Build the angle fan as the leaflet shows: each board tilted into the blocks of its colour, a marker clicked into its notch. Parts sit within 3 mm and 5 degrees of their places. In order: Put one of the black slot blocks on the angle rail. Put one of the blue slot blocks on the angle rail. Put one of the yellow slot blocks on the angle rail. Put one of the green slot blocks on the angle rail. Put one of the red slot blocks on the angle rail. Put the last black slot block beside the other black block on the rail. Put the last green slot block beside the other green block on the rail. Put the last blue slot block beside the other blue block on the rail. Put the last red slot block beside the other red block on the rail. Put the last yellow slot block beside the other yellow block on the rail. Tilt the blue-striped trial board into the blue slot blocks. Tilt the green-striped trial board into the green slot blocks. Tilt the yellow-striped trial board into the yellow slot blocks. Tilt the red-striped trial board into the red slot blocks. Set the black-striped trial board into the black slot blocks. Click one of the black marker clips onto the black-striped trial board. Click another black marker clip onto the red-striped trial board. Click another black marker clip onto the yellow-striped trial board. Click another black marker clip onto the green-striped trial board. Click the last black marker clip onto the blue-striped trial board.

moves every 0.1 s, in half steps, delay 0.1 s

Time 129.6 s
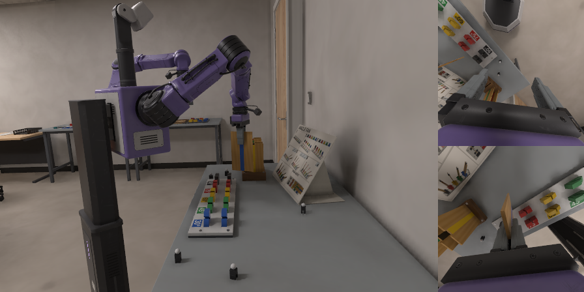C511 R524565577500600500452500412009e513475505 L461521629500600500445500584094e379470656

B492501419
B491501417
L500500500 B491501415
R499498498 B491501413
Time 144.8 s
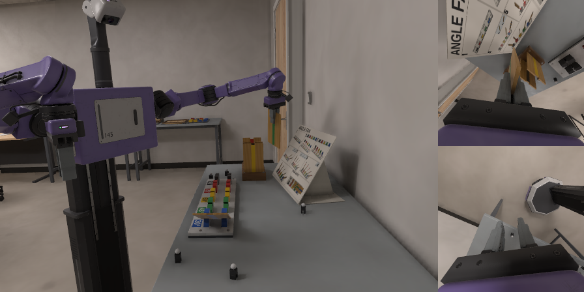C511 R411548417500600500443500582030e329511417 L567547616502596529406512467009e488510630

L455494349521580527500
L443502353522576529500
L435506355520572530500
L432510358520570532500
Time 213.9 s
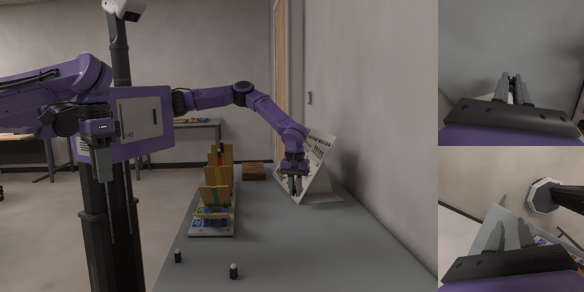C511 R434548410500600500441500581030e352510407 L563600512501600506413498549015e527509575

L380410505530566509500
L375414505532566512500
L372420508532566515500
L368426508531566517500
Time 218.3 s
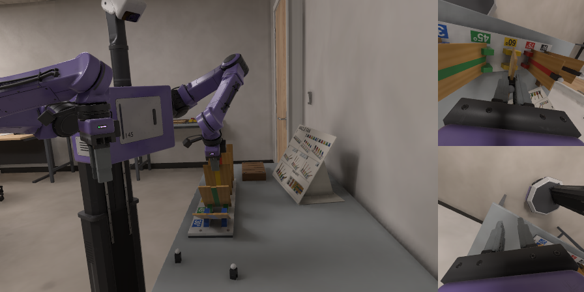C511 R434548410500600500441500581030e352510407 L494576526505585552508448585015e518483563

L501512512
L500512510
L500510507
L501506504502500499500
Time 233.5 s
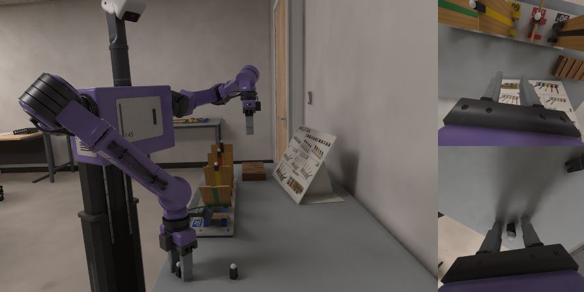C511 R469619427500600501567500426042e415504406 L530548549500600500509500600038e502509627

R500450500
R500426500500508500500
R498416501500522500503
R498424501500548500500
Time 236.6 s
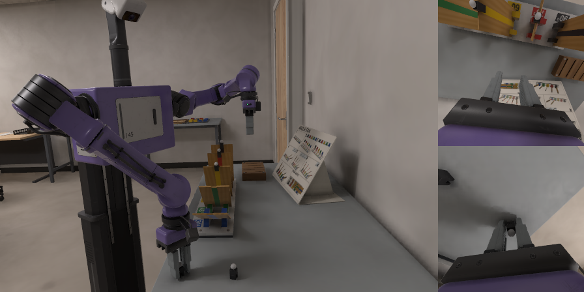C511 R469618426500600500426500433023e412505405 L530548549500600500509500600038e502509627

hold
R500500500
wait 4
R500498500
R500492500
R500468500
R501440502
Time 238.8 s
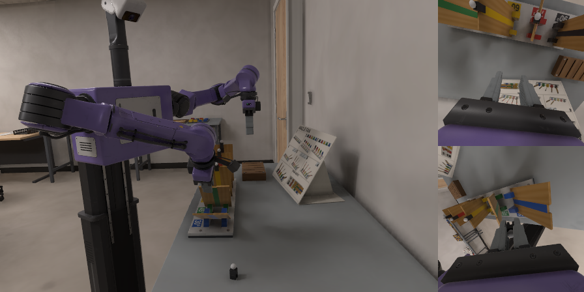C511 R490576475504575566486565426015e415509405 L530548549500600500509500600038e502509627

R512522553
R504512524503500498500
hold
hold
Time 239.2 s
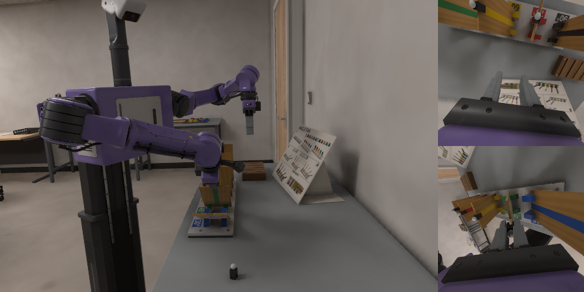C511 R493579487506569572494572431015e420516408 L530548549500600500509500600038e502509627

hold
R500506507
R502512513
R501516516
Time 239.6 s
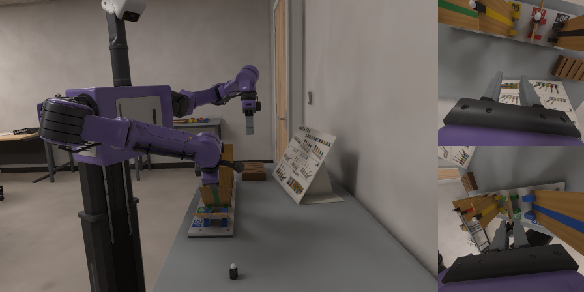C511 R493579487506569572494573432015e420516408 L530548549500600500509500600038e502509627

R502514513
R501512512
R501510512
R501510512
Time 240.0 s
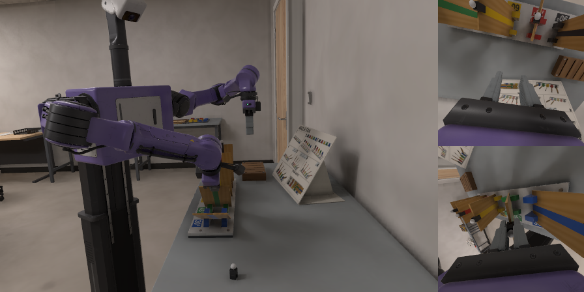C511 R493582490506569572494573432015e422517409 L530548549500600500509500600038e502509627

R501510512
R501512512
R501514512
R500516514
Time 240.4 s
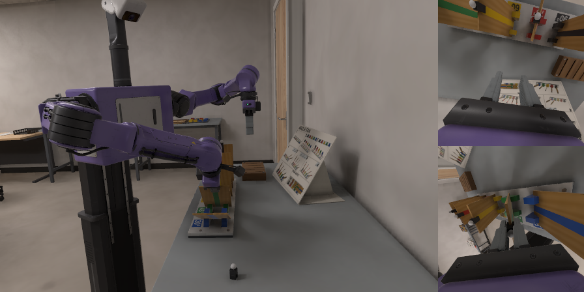C511 R493583492506569572494573432015e423518409 L530548549500600500509500600038e502509627

R501518519
R504516519 L503502505
hold
R501510512
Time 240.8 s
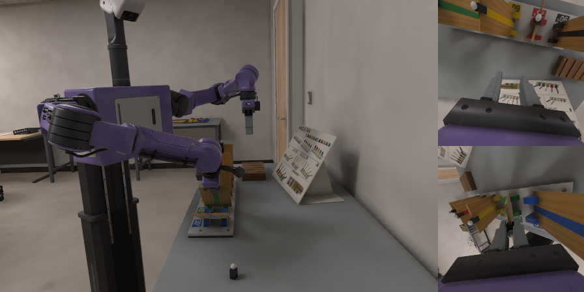C511 R493584492506568573494573432015e424519410 L529548549501600500509499600038e502509627

R501502504
R501494497
R500488490
R499488488
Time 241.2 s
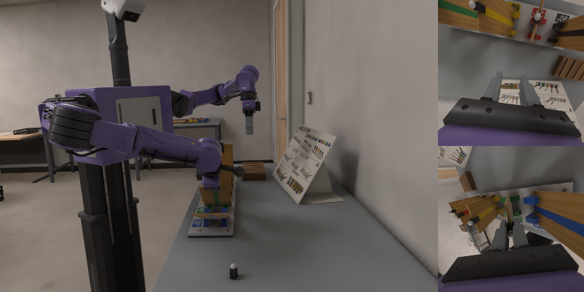C511 R493584492506569572494573432015e423518409 L529549550500600500509500600038e502510627

R498492489 L498498497
hold
hold
hold
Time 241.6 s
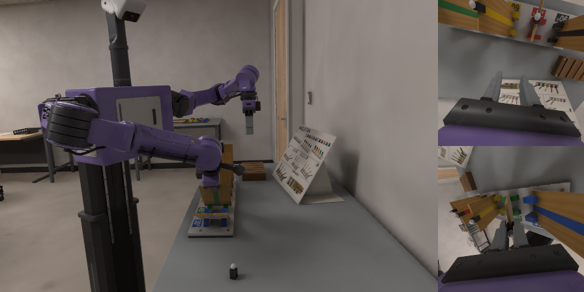C511 R493582490506569572494573432015e422518409 L529548549500600500509500600038e502509627

hold
hold
hold
R498502504
R498506508
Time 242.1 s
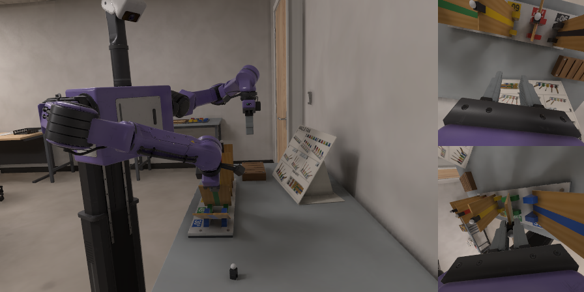C511 R493582490506569572494573432015e422518409 L529548549500600500509500600038e502509627

R499508513
R501508512
R501508509
R500506507
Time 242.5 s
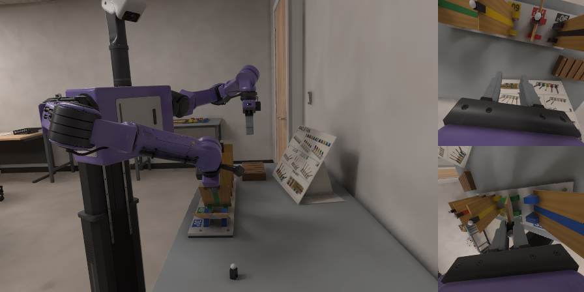C511 R493583492506569572494572431015e423518409 L530548549500600500509500600038e502509627

hold
hold
L502502503
hold
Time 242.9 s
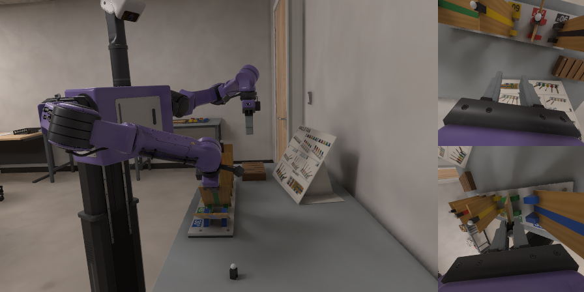C511 R493584492506569572494573431015e423518409 L529548549500600500509500600038e502509627

hold
R500506507502500499523
hold
hold
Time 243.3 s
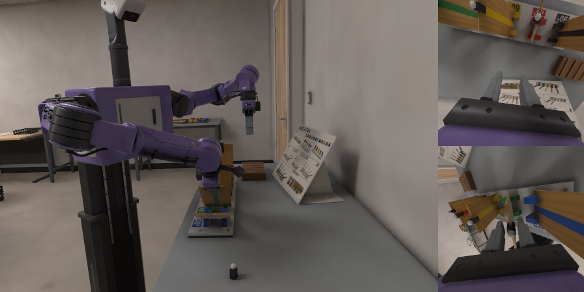C511 R493584493506569573494573432038e423518409 L529549549500600500509500600038e502509627

R500498500500500500500
hold
R499498496
R500496493
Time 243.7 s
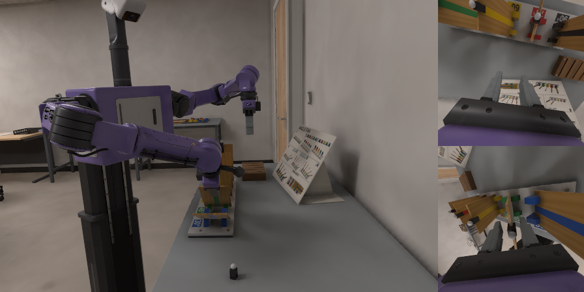C511 R493584493506568573494573432038e423519410 L529548549500600500509500600038e502509627

R497478475 L500500500
R497458456
R496452445498500501500
R499462438497502502506
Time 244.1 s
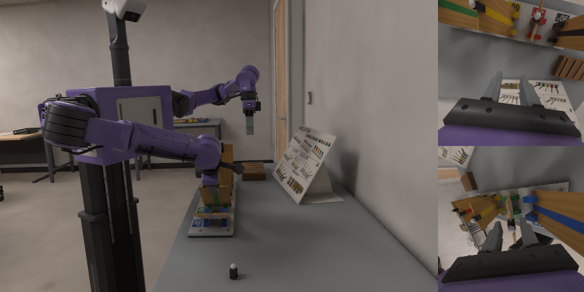C511 R493580488506569573494573432038e421517408 L530549550500600500509500600038e502509627

R504484417483504507500
R514502389469508511511
R523520363452512516500e507438510
R527534348445518518500e517438518
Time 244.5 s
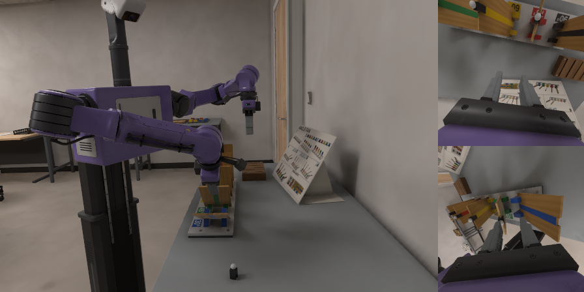C511 R494577472506577564489564424038e417511406 L529548549500600500509500600038e502509627

R530548342439520517500
R530560342438522516500
R531570348437522514500
R531578355439522510500
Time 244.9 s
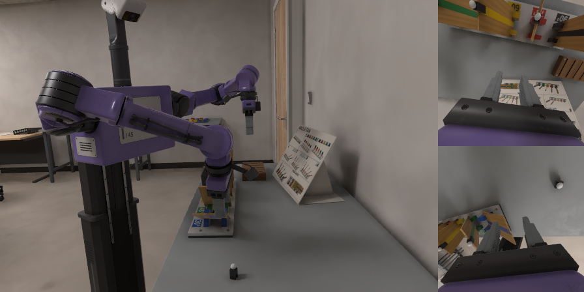C511 R499586445503594533473532409049e421503409 L529548549500600500509500600038e502509627

R529580376447518507500
R522578400459514504500
R513568438475508503500
R506558469
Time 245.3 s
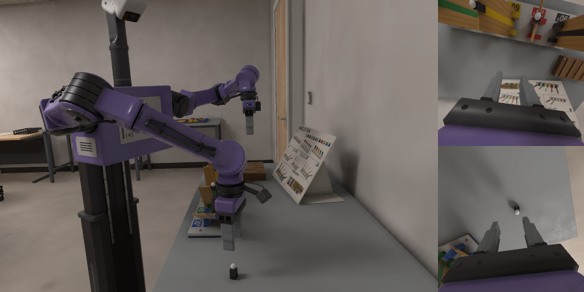C511 R504599424500600504463504407049e429504415 L530548549500600500509500600038e502509627

R502538492494500499500
hold
R500506500
hold
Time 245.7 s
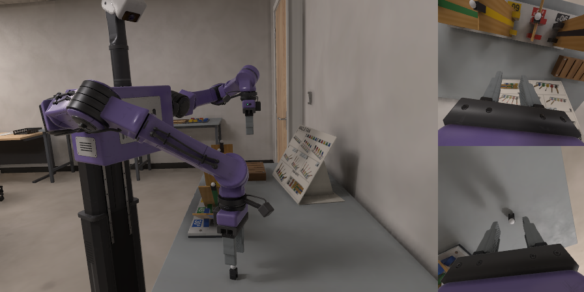C511 R504606422500600500462500407049e432508416 L530548549500600500509500600038e502509627

hold
R497524499500508500489
R497546499500514500487
R497560499500514500500
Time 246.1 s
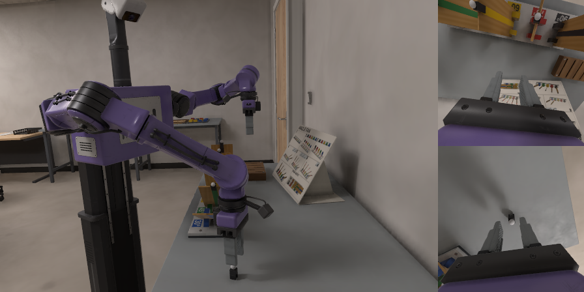C511 R504608422500600500460500408036e432509417 L529548549500600500509500600038e502509627

R499556498
R500542500
R498528501500500500488
hold
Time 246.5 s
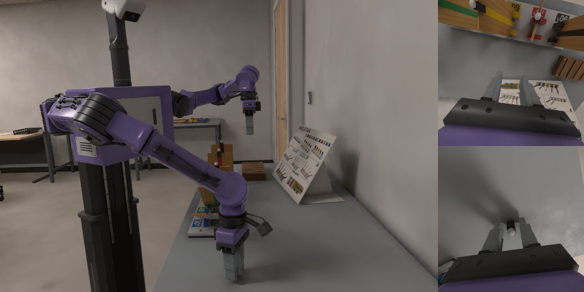C511 R504617421500600500456500410025e434515418 L530548549500600500509500600038e502509627

R500504500500500500476
hold
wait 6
R500494500
R500470500
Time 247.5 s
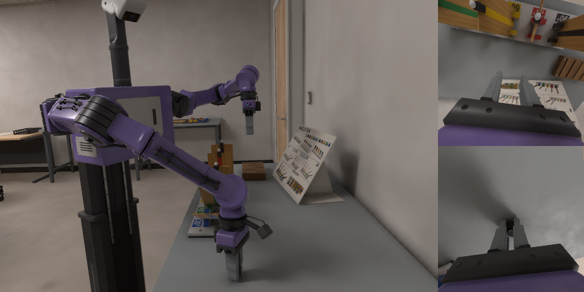C511 R504618421500600500456500410015e434516418 L530548549500600500509500600038e502509627

R498446501502500499500
R492430510511496498500
R483430524528490498500
R468426546554482494500
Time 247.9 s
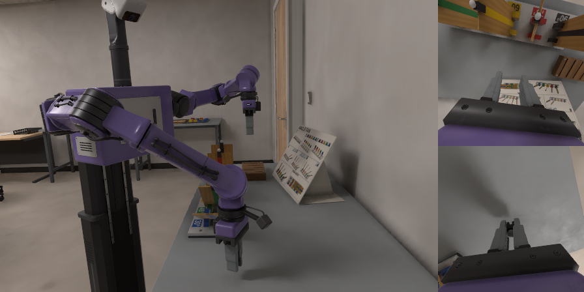C511 R504611422501600502456502410015e432511416 L530549549500600500509500600038e502509627

R456420567581472488500
R447418585597468479500
R444422592604468472500
R451436592601472470500
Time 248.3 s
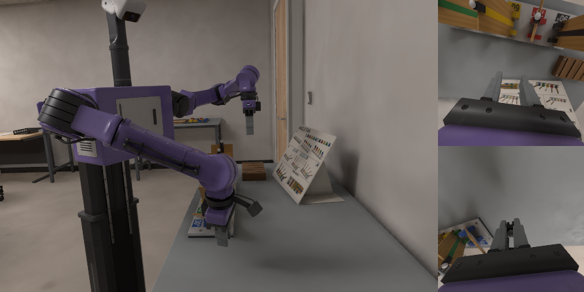C511 R497597432503591542471541414015e419512407 L530549549500600500509500600038e502509627

R462454586591476469500
R480482577566484476500
R492502563540492485500
R498510543520498494500
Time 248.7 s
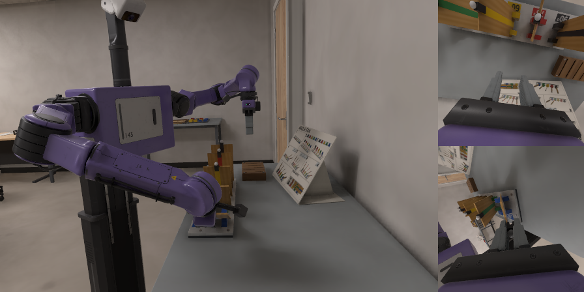C511 R490588448507555583493583445015e409524403 L529548549500600500509500600038e502509627

hold
hold
hold
R500502500
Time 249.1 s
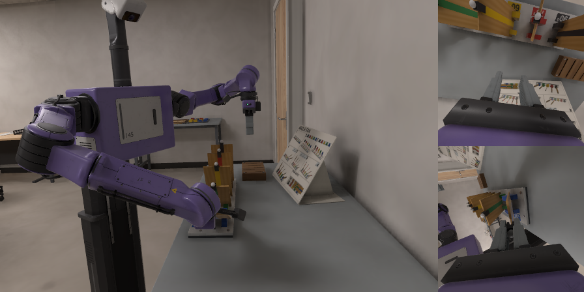C511 R489589453507547588496588453015e409528404 L530548549500600500509500600038e502509627

hold
hold
hold
R501502502
hold
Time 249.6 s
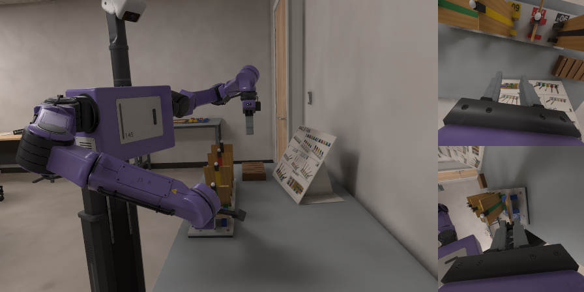C511 R490589453507548588496588453015e409528404 L530548549500600500509500600038e502509627

hold
hold
R500502507
R500506514
R501508519
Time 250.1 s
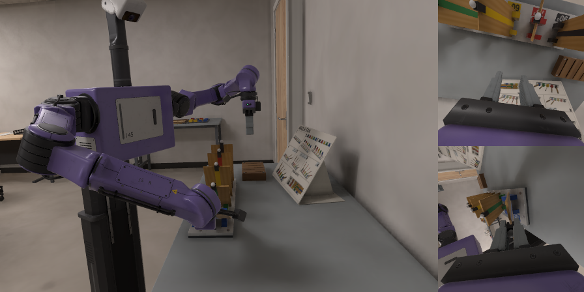C511 R490590454507548588496588453015e409528404 L530548549500600500509500600038e502509627

R500508517502500499500
R500508514
R500508514
R500508514
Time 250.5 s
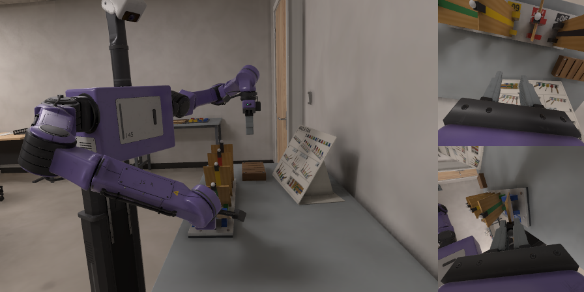C511 R490591457507547588496588453015e410529404 L530548549500600500509500600038e502509627

R500508514
R501508516
R502508518
R500512522
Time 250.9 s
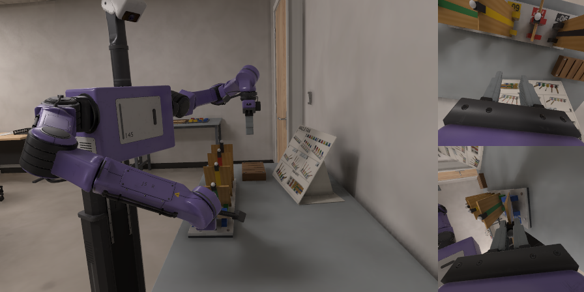C511 R490592459508547588496588453015e410530404 L529548549500600500509500600038e502509627

R501514526 L501500504
R501512526498498501500
R500510524
R500506517
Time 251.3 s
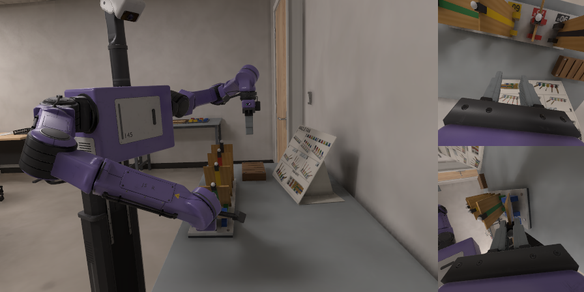C511 R490593459508546588496589454015e411531405 L529548549500600500509499600038e502510627

R498502508
R499498498
R498494489
R497494488 L500500500
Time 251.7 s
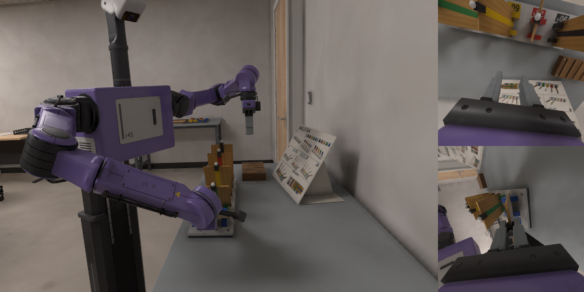C511 R490593459508547588496588453015e411530405 L529548550500600500509500600038e502510627

hold
L499500496
R499498498
hold
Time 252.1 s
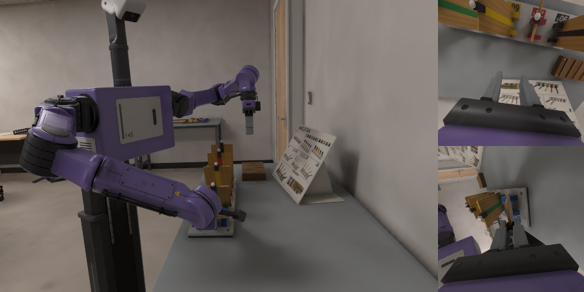C511 R490592457507547588496588453015e410530404 L529548549500600500509500600038e502509627

hold
hold
hold
R499498498
hold
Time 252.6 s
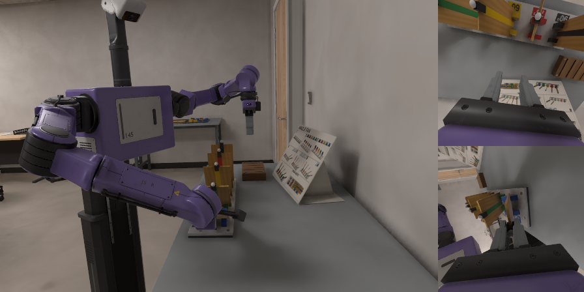C511 R490592457507547588496588453015e410530404 L530548549500600500509500600038e502509627

hold
hold
R499500506502502499500
R498500511
R499502516
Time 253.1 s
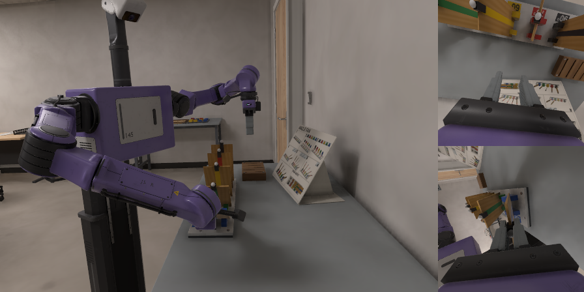C511 R490592457508547588496588453015e410530404 L530549549500600500509500600038e502509627

R500504514
R501504512
R501502509
L499500503
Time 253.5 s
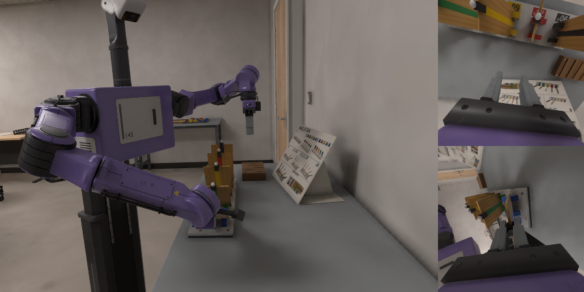C511 R490592459508547588496588453015e410530404 L530548549500600500509500600038e502509627

R501502509
hold
hold
hold
R501498504
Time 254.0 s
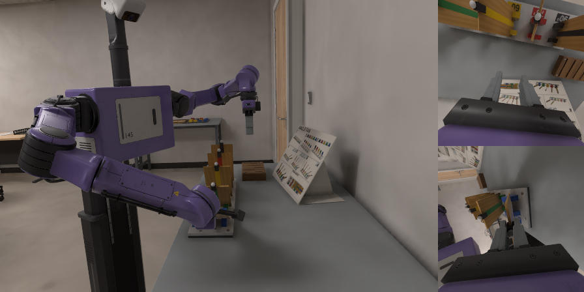C511 R490592459508547588496588453015e410530404 L529548549500600500509500600038e502510627

R501496497
hold
R501496497
R501500502502502499500
R501502504
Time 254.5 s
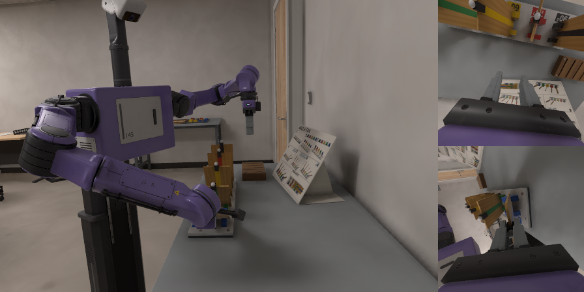C511 R490592459508548588496588453015e410530404 L530549550500600500509500600038e502510627

R498504508 L499500498
R500502510
hold
hold
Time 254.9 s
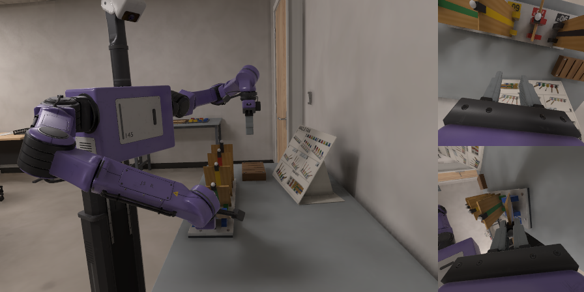C511 R490592459509547588496588453015e409530404 L529548549500600500509500600038e502509627

hold
R500502510500500500523 L501500504
hold
hold
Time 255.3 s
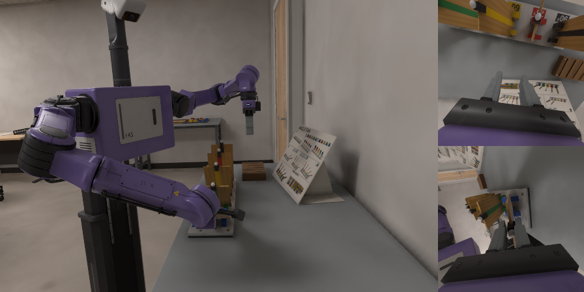C511 R490592460508547588496588453035e410530404 L529549549500600500509500600038e502509627

L500500500
R501500497
R499500496
R499496491
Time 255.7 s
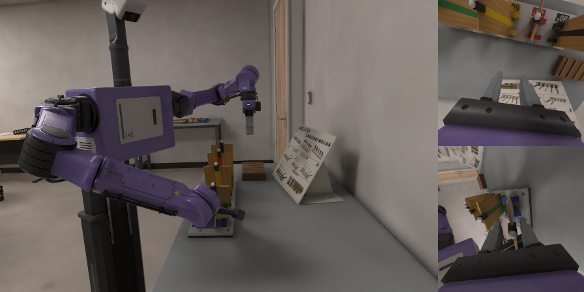C511 R490592460509547588496588453038e410530404 L530549549500600500509500600038e502509627

R496486473
R494474453500500500503
R492466442
R487464446500500500527e486472490
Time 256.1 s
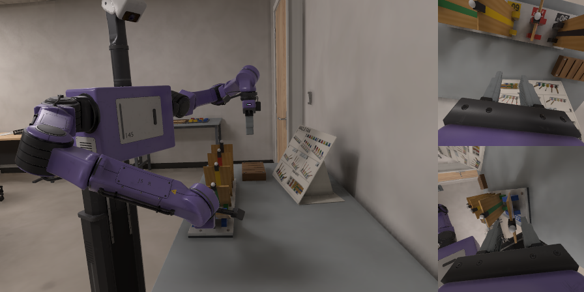C511 R489590455509547588496588453041e409529404 L530549550500600500509500600038e502509627

R472452456
R453436467500498500525
R431418477
R415406486
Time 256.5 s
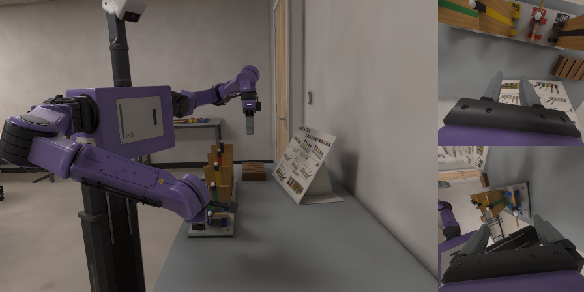C511 R484580447509547588496588453094e403523401 L530549549500600500509500600038e502509627

R405400495
R405402500
R416416504
R436434505
